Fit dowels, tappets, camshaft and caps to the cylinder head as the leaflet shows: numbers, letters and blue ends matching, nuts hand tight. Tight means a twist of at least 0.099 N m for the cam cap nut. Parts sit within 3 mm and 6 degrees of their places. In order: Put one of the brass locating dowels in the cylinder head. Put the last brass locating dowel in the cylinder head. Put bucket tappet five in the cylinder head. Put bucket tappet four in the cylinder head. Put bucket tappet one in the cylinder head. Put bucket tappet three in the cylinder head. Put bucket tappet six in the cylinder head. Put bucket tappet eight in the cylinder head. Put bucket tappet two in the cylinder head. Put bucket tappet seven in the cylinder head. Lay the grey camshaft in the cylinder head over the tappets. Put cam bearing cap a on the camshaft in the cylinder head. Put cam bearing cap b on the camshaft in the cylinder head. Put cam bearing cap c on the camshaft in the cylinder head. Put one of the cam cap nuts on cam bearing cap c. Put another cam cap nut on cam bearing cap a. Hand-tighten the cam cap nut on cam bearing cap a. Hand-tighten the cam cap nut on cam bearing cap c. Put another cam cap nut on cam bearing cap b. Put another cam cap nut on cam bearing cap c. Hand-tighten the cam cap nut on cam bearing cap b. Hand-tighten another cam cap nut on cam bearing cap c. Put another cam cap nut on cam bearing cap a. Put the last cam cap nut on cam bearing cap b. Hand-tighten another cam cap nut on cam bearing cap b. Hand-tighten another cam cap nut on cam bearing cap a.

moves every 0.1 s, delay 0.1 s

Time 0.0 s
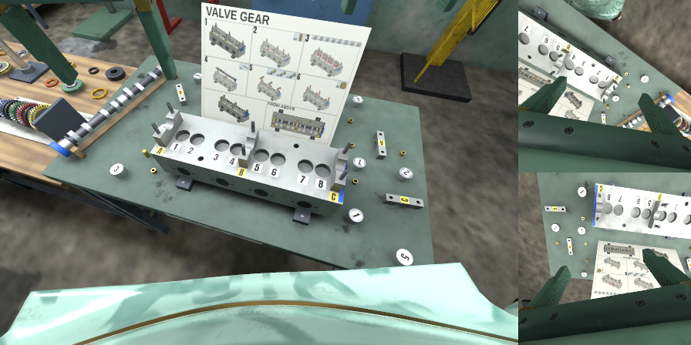C561 R542528326500600500400500493110e602492290 L458540308500600499400500494110e393492278 E497561

hold
B501503498
B503511494
R499500500 L499500500 B505521487
B508531481
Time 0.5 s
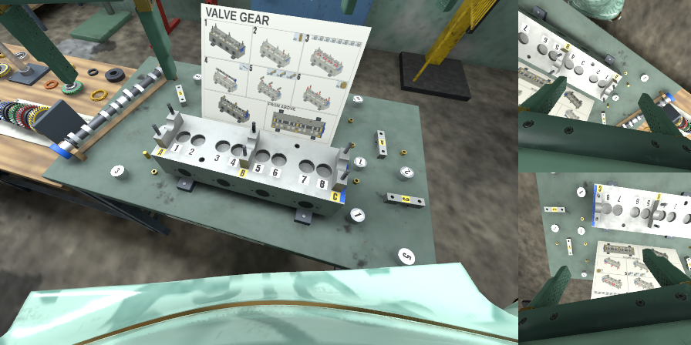C561 R542528327499600500400499493110e602492291 L458540308499600499400499494110e393492278 E497561

B511540475
B513549470
R499499500 B515556466
B517560463
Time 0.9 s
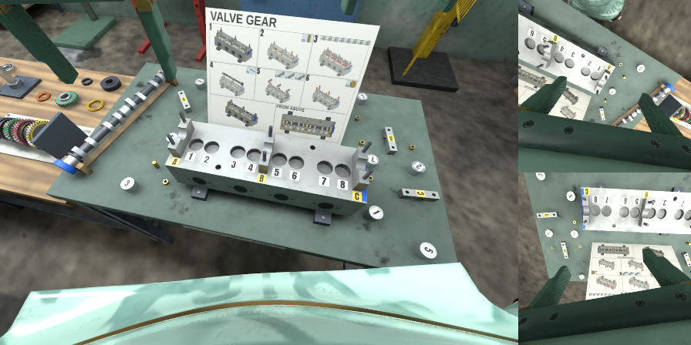C561 R542528327500600500400500493110e604492291 L458540309499600499400499494110e395492276 E497561

B518564461
B518565460
B518565460
B517563462
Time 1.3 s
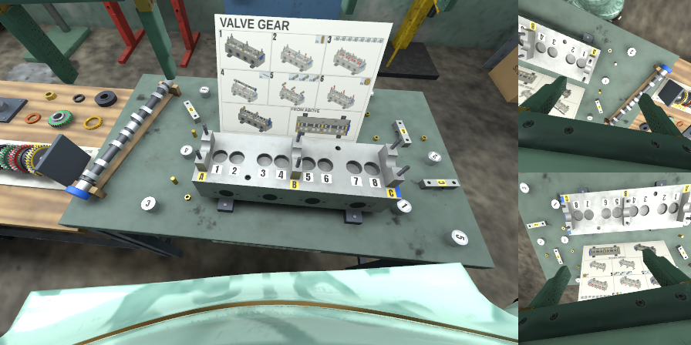C561 R542528326500600500400500493110e605492291 L458540309500600499400500494110e396492276 E497561

B516559464
B514552468
B512545473
B510536478
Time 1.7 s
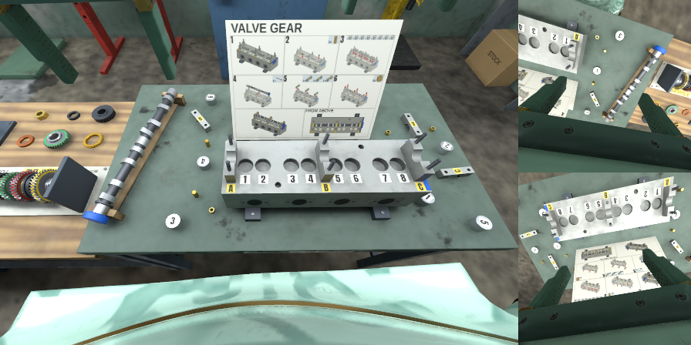C561 R542528326500600500400500493110e604492291 L458540309500600499400500494110e395492277 E497561

B507527484
B504516490
hold
hold
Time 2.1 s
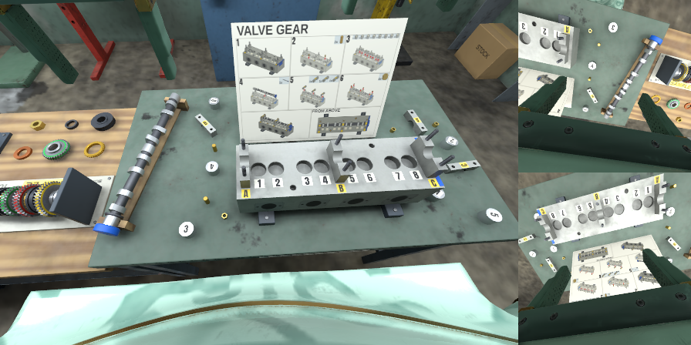C561 R542528326500600500400500493110e603492290 L458540309500600499400500494110e394492278 E497561

hold
hold
hold
hold
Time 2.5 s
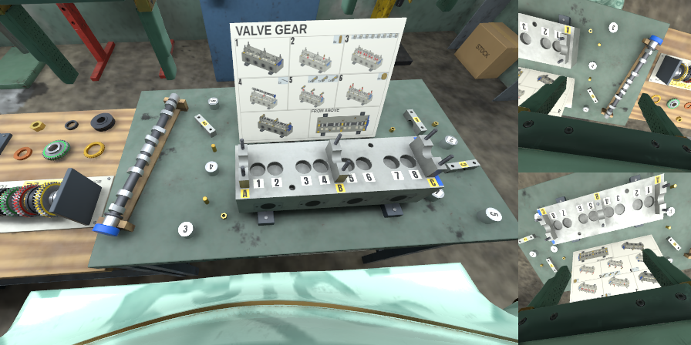C561 R542528326500600500400500493110e602492290 L458540308500600499400500494110e393492278 E497561

hold
R490504501500518500500 L496515497500510500500
R479509504500536500500 L492532496500521500460
R474514505500544500500 L489543496500525500460
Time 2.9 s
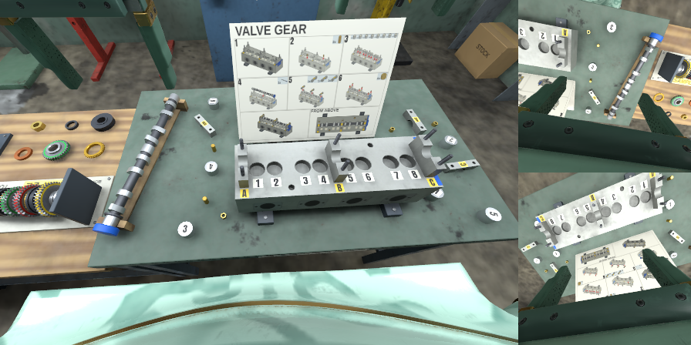C561 R539530327500600500401500511110e600492292 L457544308499600499400499504109e391494279 E497561

R475517505500544500500 L489546496500525500460
R476519504500544500500 L491547494500524500460
R476520504500545500500 L492548494501523500472
R475520504501545500500 L491548495501522500500
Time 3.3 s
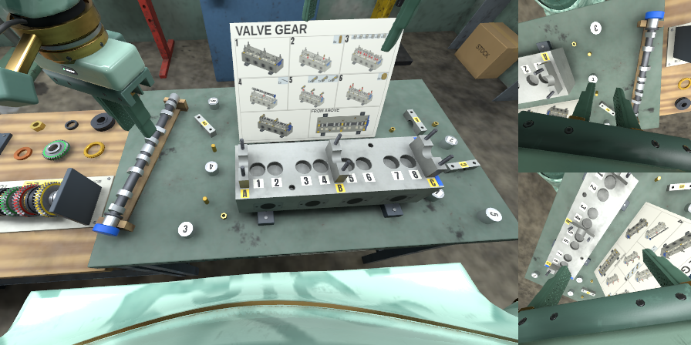C561 R528537329500600500428501570110e593496299 L453564306499600499408500540028e385509282 E497561

R475521504501545500460 L491548496500522500500
R475521504501545501460 L491548496500521500500
R476522504501544501460 L492547495500521500500
R476523504500544501460 L492547495501521500500
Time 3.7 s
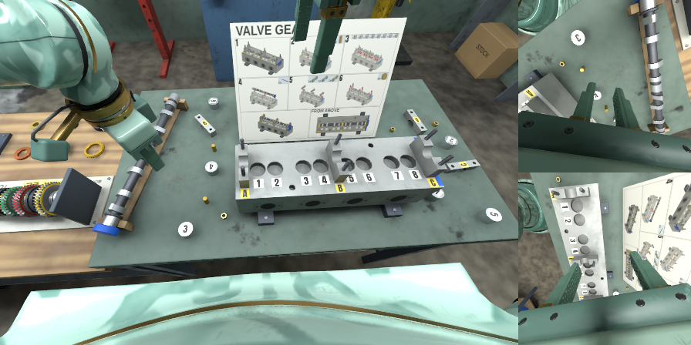C561 R518546331500600500487500599066e585502305 L449586304500600499426500567028e381526281 E497561

R476523505500545500462 L492547496501519500500e494537491
R475523504500545500500 L494543496500515500500e497533492
R475523504501545500500e479524511 L495535497500511500500
R476524504501545500500e479527510 L498519498501507500500
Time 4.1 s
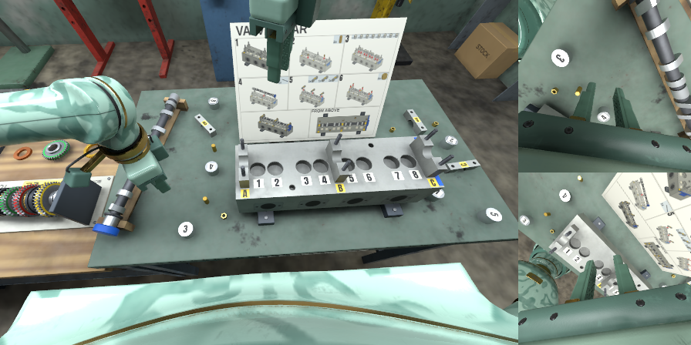C561 R507556333500600499551500586028e576510311 L446605302500600499446501584028e379541278 E497561

R476525504501544500500e478525508 L499506499
R476525504501544501500
R475525504501545501500
R475525505500545500500
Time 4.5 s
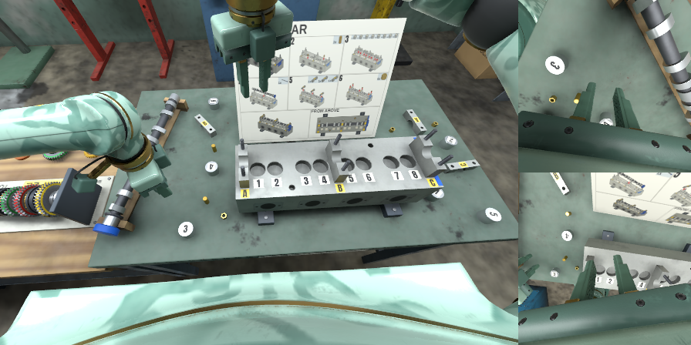C561 R497568336500600500593500536028e567521315 L446608302500600500450500586028e379544277 E497561

R476526505500545500500
R476527504501544500500
R476528504501544500500
R475529504501545500500
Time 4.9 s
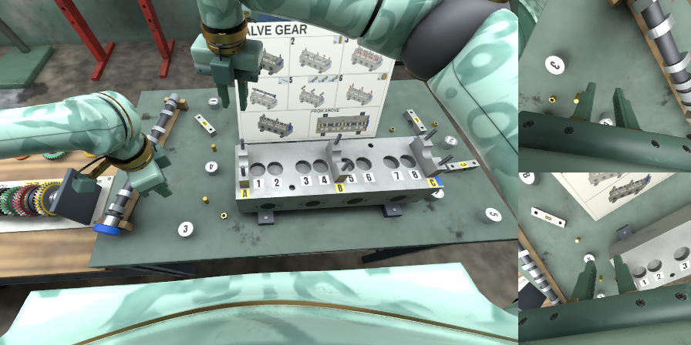C561 R486579338500600500596500471028e556531315 L446608302500600500450500586028e379544277 E497561

R475530505501545500500
R476531505501544500500
R476533504501544501500e473520492
R476538504501544501500e472518490
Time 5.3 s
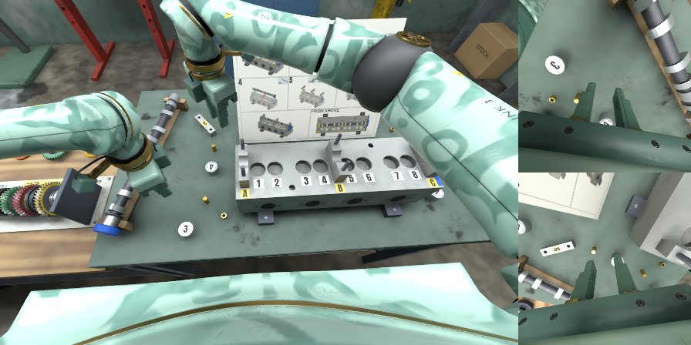C561 R475593340500600499557499418028e543542313 L446608302500600500450500586028e379544277 E497561

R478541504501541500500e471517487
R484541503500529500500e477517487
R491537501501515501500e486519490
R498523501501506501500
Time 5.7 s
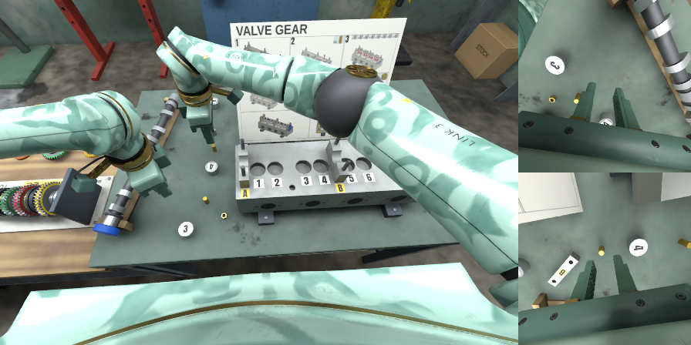C561 R467610341500600499510499400028e531549308 L446608302500600500450500586028e379544277 E497561

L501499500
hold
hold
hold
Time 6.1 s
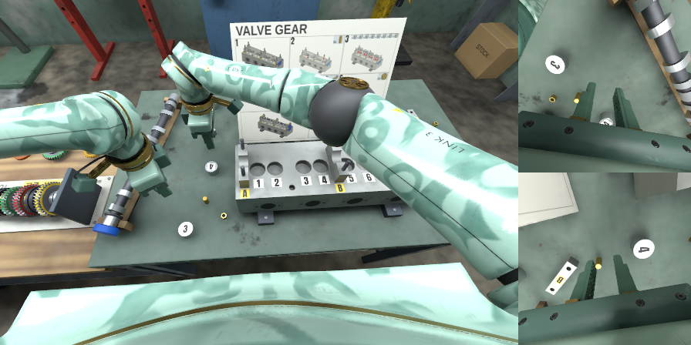C561 R467614342500600500507500400028e530552306 L446608302500600500450500586028e379544277 E497561

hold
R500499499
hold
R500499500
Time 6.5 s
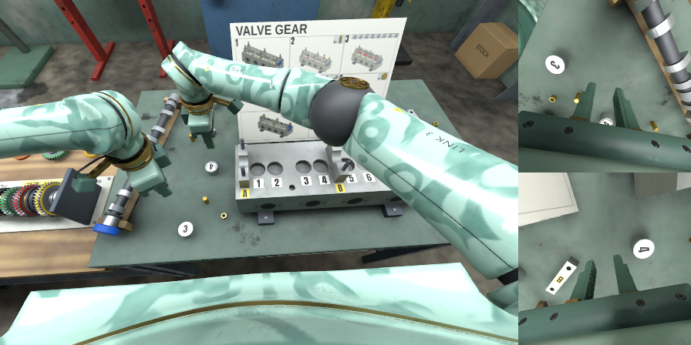C561 R467614342500600500507500400028e530552306 L446608302500600500450500586028e379544277 E497561

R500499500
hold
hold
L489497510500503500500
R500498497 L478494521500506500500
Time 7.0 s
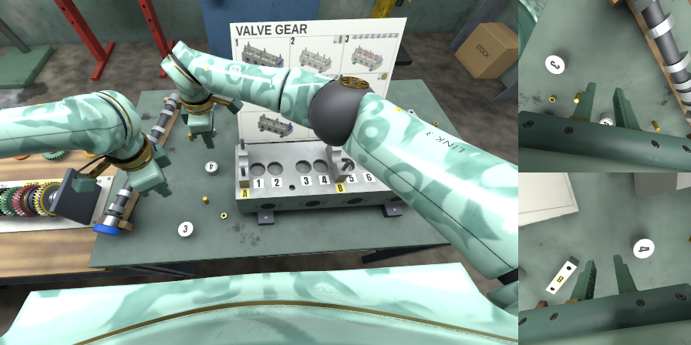C561 R467614342500600500507500400028e530552306 L446608302500600500450500586028e379544277 E497561

R499491486500502500500 L472496527500508500500
R499483473500505500500 L471499528500508501500
R500483462500507500500e517493508 L473502526500507501500
R500488455500508500500 L479504520500506500500
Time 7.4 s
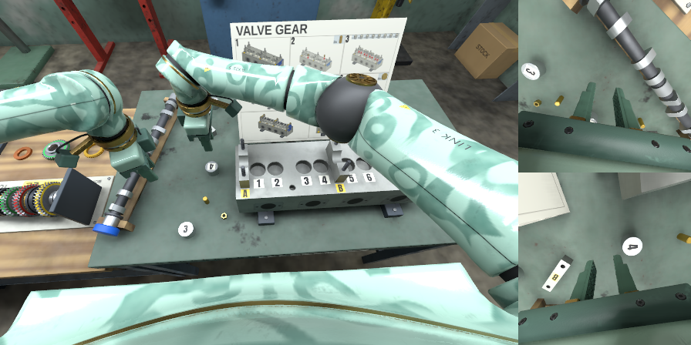C561 R466610336499600500504500400028e534552308 L435607313500600500459500591028e376543273 E497561

R500493452499509499500 L488503511
R499497452499509499500
R499502452499509500500 L500499500501500501500
R500507454499508500500
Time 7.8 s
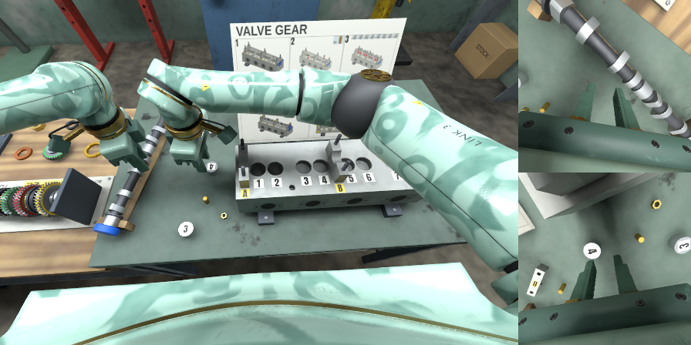C561 R466607317500600501491501400028e538552310 L429608318500600499464501593028e375544272 E497561

R500515464499506500500
R500520475499504500500
R499514487 L500500500
hold
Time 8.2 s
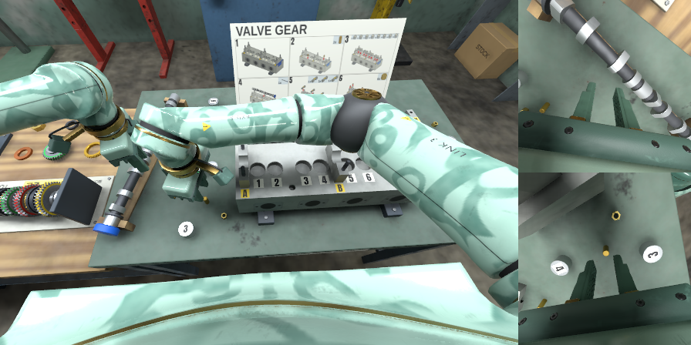C561 R466613302500600500482500402028e538559307 L429608318499600500464500593028e375544272 E497561

hold
hold
R501508502500501500500
R502517504
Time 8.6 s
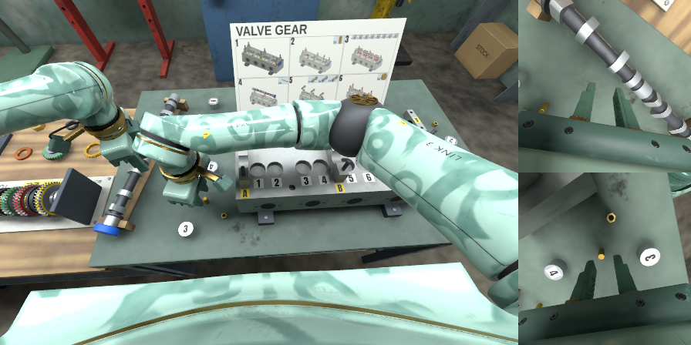C561 R466614301500600500481500402028e538560307 L429608319499600500464500593028e375544272 E497561

R502519503
R501516501
R500510500
R500505499
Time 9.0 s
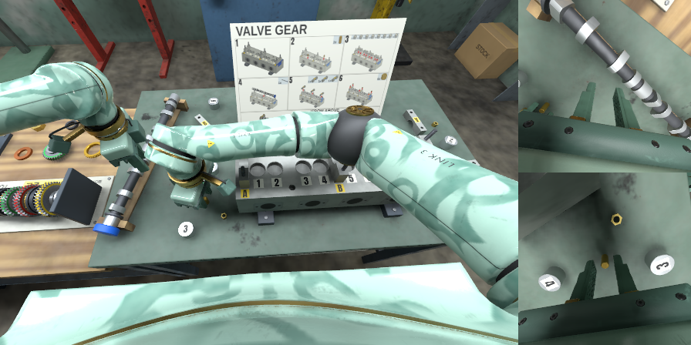C561 R466622302500600500480500402028e538564305 L429608318499600500464500593028e375544272 E497561

hold
hold
R500500499500500500472
hold
